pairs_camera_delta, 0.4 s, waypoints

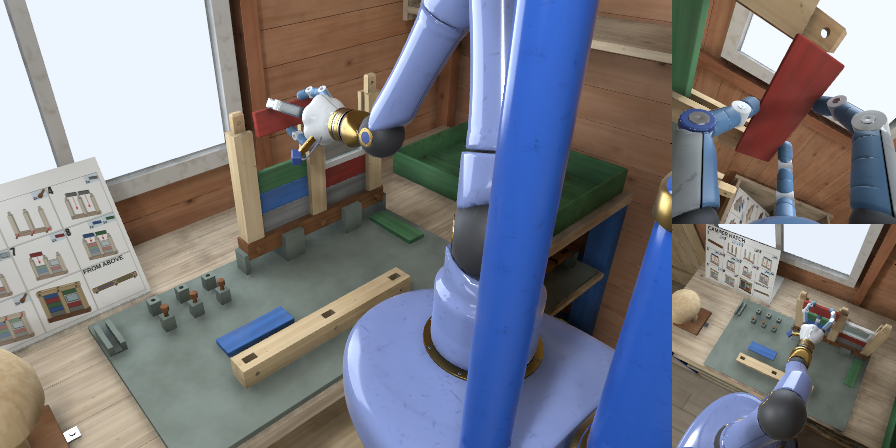R -88 -216 1084, -64 -29 71, -10 -89 -45, 62, tips 0 -36 147, 34 22 147, -34 22 147. Base. Camera 1519, -3 -85 -53

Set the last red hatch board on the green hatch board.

position x=-10 y=-12 z=+3 rotation rx=+5.0 ry=-1.5 rz=+3.9 grip=-15 thumb thumb_x=+0 thumb_y=+18 thumb_z=-6 index index_x=-5 index_y=-12 index_z=-2 middle middle_x=+6 middle_y=-13 middle_z=-2 | base forward=+0 left=+0 turn_left=+0.0
